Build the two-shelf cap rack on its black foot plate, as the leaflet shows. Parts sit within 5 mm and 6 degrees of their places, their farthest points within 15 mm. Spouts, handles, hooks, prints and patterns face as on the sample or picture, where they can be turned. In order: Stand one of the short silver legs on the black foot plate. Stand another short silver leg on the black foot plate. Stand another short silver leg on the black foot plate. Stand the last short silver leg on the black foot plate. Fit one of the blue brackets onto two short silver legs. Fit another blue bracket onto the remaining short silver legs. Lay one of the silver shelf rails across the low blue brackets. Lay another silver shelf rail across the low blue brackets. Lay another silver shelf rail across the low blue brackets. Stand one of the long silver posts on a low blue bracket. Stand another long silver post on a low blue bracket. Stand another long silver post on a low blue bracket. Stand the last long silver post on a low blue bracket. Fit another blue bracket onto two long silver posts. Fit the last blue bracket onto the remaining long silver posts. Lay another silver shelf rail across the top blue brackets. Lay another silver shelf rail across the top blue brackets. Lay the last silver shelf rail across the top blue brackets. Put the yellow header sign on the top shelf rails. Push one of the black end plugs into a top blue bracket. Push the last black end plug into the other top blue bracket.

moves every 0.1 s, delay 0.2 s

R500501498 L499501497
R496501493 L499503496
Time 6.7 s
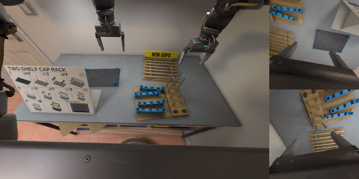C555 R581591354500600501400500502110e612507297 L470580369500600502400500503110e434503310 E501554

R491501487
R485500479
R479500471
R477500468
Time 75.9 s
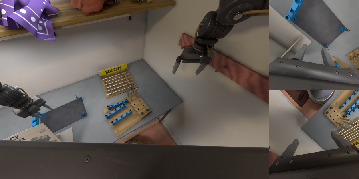C555 R567591334500600500400500502110e615505293 L367643299499600501549500587052e342556243 E501554

L567519504500481499500
L565521503500481499500
L566523502499481499500
L566522503500481500500
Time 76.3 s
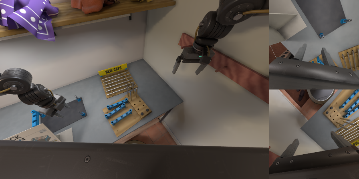C555 R567591334500600500400500502110e615505293 L391645301499600501527499596052e348556265 E501554

L565521503500481500500e558512571
L565520503500480499500e564507564
L564519504500480499500
L564519502500481500500
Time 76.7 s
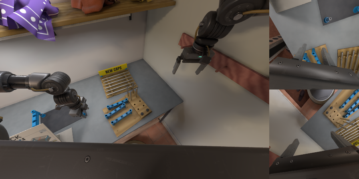C555 R567591334500600501400500502110e615505293 L423656303500600500495500600052e367563295 E501554

L564520502500481500500
L564520502500481500500
L560519502500482499500e560518518
L553516502501485499500
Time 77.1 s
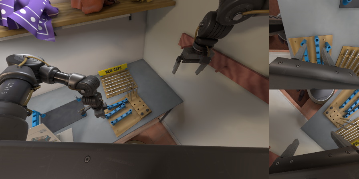C555 R567591334500600500400500502110e614505293 L446663305500600500470500595052e396571315 E501554

L539512501501489500500
L525508500500492500500
L512504499
hold
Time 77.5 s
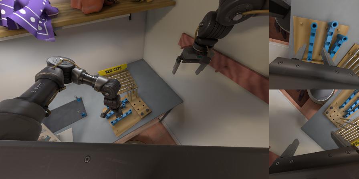C555 R567592334500600500400500502110e614505293 L472671307500600500447500585052e419578321 E501554

hold
L500500498
L501502498501500500494
L500510498
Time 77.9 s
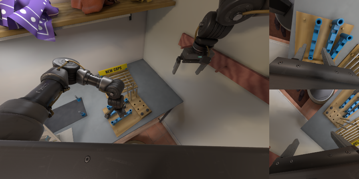C555 R567591334500600500400500502110e615505293 L475672307500600500444500583052e423579321 E501554

L499519498500499500500
L499528499
L499533499500499500500
L499532498
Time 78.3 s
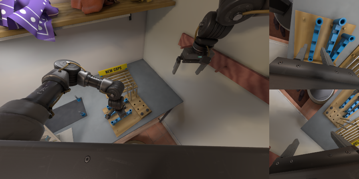C555 R567592334500600500400500502110e614505293 L475676307500600500443500582046e422582320 E501554

L500526498501499500500
L500521498
L501516498e502506498
L500508499
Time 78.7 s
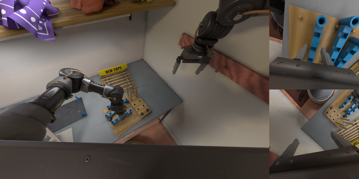C555 R567592334500600500400500502110e615505293 L475689307500600500442500581046e422592317 E501554

L500503499
hold
L500500498500500500460
L500500498500500500460
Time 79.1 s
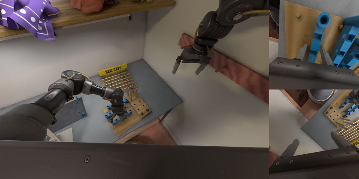C555 R567591334500600500400500502110e615505293 L475693307500600501442500581046e423594316 E501554

L500500498500500500460
L500500498500500500467
hold
hold
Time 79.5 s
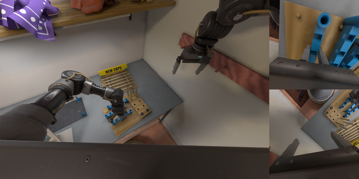C555 R567591334500600500400500502110e615505293 L475693307500600500442500581026e423594316 E501554

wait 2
L500489499
L498478500500501500500
L490469502500506500500
L478466505500512501500
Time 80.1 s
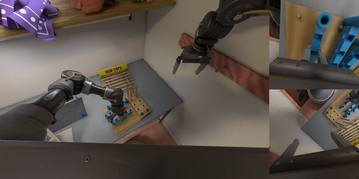C555 R567591334500600500400500502110e615505293 L475692307500600500442500581021e423593317 E501554

L463468511500520501500
L451473515500527500500
L444482517499532500500e446468490
L440490519500533500500
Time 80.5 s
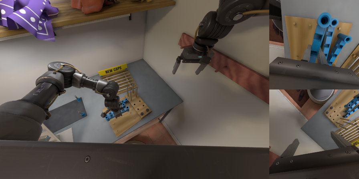C555 R567592334500600500400500502110e614505293 L466678311500600501457499590021e412581319 E501554

L439492520500534500500
L440491519500534501500
L441490519501534501500e463478479
L441490518501534500500
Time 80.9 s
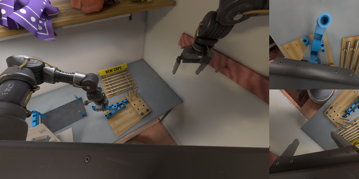C555 R567591334500600500400500502110e615505293 L441671319501600500504500600021e389569311 E501554

L440489519500534500500
L441490519500534501500
L445491518500532501500e484496484
L452491515500528500500e490498490
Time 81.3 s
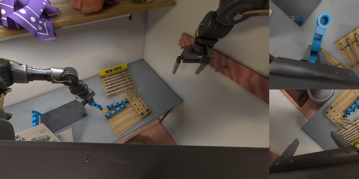C555 R567591334500600500400500502110e615505293 L415667328501600500552500585021e371561300 E501554

L464494510500521500500e498496498
L478496507501514501500
L489498502501507501500
hold
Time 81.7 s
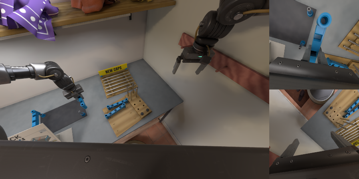C555 R567591334500600501400500502110e615505293 L395663335501600500582499558021e364557291 E501554

hold
hold
hold
hold
L493507496499501500500
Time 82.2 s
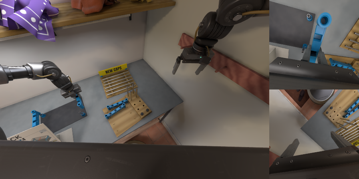C555 R567592334500600500400500502110e615505293 L392663336500600500585499553021e363557291 E501554

L485513494
L477519492e500519499
L475521491500501500500
L481521492
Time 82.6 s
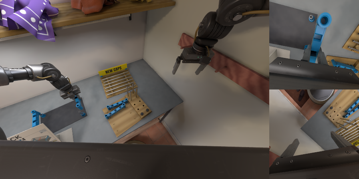C555 R567592334500600500400500502110e614505293 L387666335501600499586500552021e362558290 E501554

L490519496
L497517497
L500515498
L501514499
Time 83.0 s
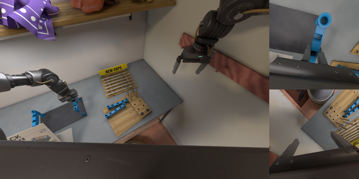C555 R567591334500600501400500502110e615505293 L381674333501600499586500551021e361564287 E501554

L501516497499500500500
L499519497
L498519498499500499500
L499512498
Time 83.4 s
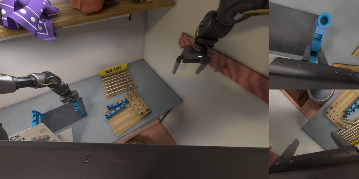C555 R567591335500600501400500502110e614505294 L380678333500600500586500552021e361567289 E501554

L500504498
hold
hold
L501502498
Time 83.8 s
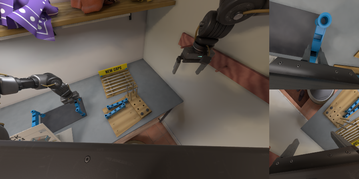C555 R567591334500600500400500502110e614505293 L380681333501600499586500552021e362569288 E501554

L501503498500500500523
hold
hold
hold
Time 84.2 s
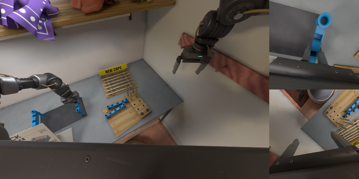C555 R567591334500600501400500502110e614505293 L380681333501600499586500552021e362569289 E501554

hold
hold
L501497498
L501488498
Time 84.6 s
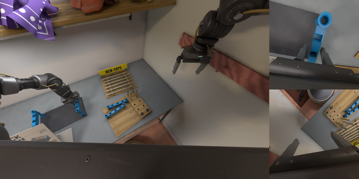C555 R567591334500600500400500502110e615505293 L381682333501600499586500552044e363569288 E501554

L502478500500501500500
L512472506501507501500
L526472512502514501500
L542482520503521502500e528491533
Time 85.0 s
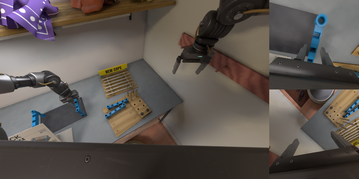C555 R567591334500600500400500502110e615505293 L382676333501600499587500550044e361566287 E501554

L551494525503526502500e539497542
L556499528504529501500e543503542
L556500528505530500500e544502538
L555500526505529500500e545503535
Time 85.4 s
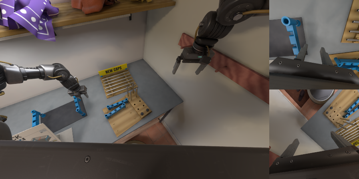C555 R567591335500600501400500502110e615505293 L397670341499600503597500524044e368562297 E501554

L556499526505529499500e547505533
L556498526505529499500e547505529
L556498527505529498500e549504527
L556500526504529498500
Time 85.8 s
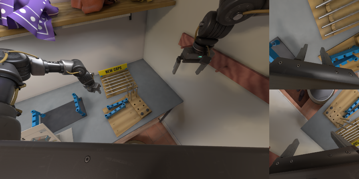C555 R567591334500600501400500502110e615505293 L424669356503599511597500474044e384562310 E501554

L556499526504528498500
L557499525504528497500
L557499525504529496500
L551499522503527496500
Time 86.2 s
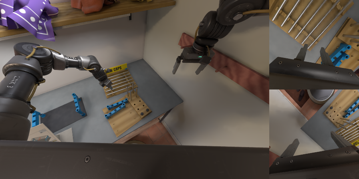C555 R567591334500600500400500502110e614505293 L445669366510599514580500440044e402562319 E501554

L544498518502523497500
L532498512502517498500
L522499507502511498500e533516502
L509500502501505499500
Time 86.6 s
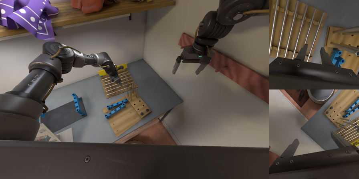C555 R567591334500600501400500502110e614505293 L468668377520597511551500414044e422564324 E501554

hold
hold
hold
L497512495500500500492
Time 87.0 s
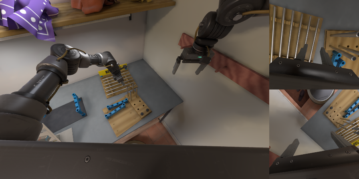C555 R567592334500600500400500502110e615505293 L474668380523597511541500409044e427566324 E501554

L494525493
L491537492
L489541492
L491539492500499499500
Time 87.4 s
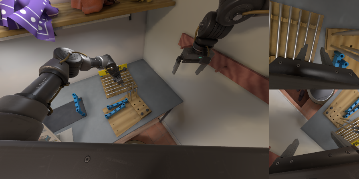C555 R567592334500600500400500502110e614505293 L473673379523597511541500409043e427570324 E501554

L495532494
L498525494
L499518494
L498510495
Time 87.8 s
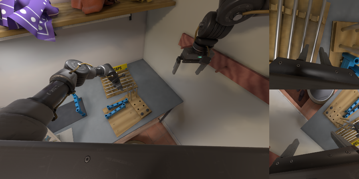C555 R567592334500600500400500502110e615505293 L470689378524597510542499409036e431582321 E501554

hold
hold
L498499495500500501464
hold
